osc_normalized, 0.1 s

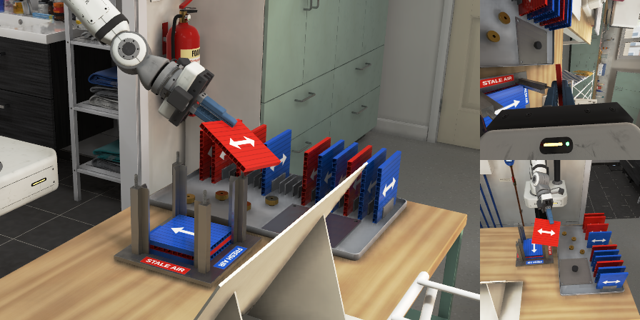R 691 78 223, 83 19 -52, 51 11 85, 8. Base. Camera 1337 -1061 643, -45 82 -35, 87 49 3

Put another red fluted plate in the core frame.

[-0.072, -0.095, 0.005, 0.046, -0.065, 0.042, 0.90, 0.000, 0.000, 0.000]
